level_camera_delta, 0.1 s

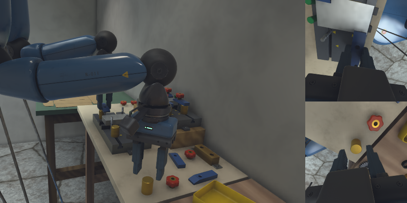R 14 274 427, 0 100 0, 95 0 -32, 42. L -157 242 768, 0 100 0, -90 0 -44, 22. Base. Camera 1046, 2 27 96, 100 -8 0

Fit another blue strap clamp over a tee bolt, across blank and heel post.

R500504500 L500503500500500500478 B500500500
